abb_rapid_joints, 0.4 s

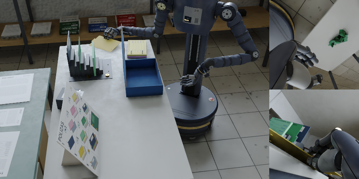R joints -19 10 84 76 128 -80 -99, 201 -629 823, 93 -14 -35, 34 -5 94, 0, tips 16 41 125, 24 52 125, 4 53 125, -13 52 122, -27 50 109. L joints 8 42 -47 118 49 -52 157, 389 42 737, 33 -92 -21, 7 -20 98, 24, tips 15 -28 124, 21 -66 125, 4 -66 125, -12 -67 122, -28 -69 109. Torso joints 643. Base. Camera 2092 494 2046, -71 -34 -62, -42 91 -2
T_ROB_R: MoveAbsJ [-18.8,10.4,84.5,76.1,128.0,-79.6,-98.8], vmax, fine, tool0;
T_ROB_R: g_MoveTo 0.0;
T_ROB_R: Set_thumb [16.2,41.0,124.6];
T_ROB_R: Set_index [24.5,52.3,125.4];
T_ROB_R: Set_middle [4.4,52.8,124.5];
T_ROB_R: Set_ring [-12.6,51.5,122.1];
T_ROB_R: Set_little [-27.4,50.2,109.4];
T_ROB_L: MoveAbsJ [8.2,41.9,-46.6,118.3,48.6,-52.2,157.1], vmax, fine, tool0;
T_ROB_L: g_MoveTo 23.8;
T_ROB_L: Set_thumb [15.3,-27.6,123.9];
T_ROB_L: Set_index [20.8,-66.4,125.1];
T_ROB_L: Set_middle [3.9,-66.4,125.3];
T_ROB_L: Set_ring [-12.3,-66.6,121.8];
T_ROB_L: Set_little [-27.9,-69.2,108.7];
Set_torso [642.9];
Set_base [0.0,0.0,0.0];

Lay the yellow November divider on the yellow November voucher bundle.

T_ROB_R: MoveAbsJ [-20.5,9.8,85.6,85.1,127.8,-75.4,-91.3], vmax, fine, tool0;
T_ROB_R: Set_thumb [18.9,72.4,108.0];
T_ROB_R: Set_index [19.3,36.5,117.9];
T_ROB_R: Set_middle [4.7,46.1,121.0];
T_ROB_R: Set_ring [-11.7,45.9,119.7];
T_ROB_R: Set_little [-27.5,50.1,109.4];
T_ROB_L: g_MoveTo 24.0;
T_ROB_L: Set_thumb [15.4,-27.4,124.0];
T_ROB_L: Set_index [20.7,-66.5,125.1];
T_ROB_L: Set_ring [-12.2,-66.6,121.8];
T_ROB_L: Set_little [-28.0,-69.2,108.7];
Set_base [0.1,0.0,0.0];
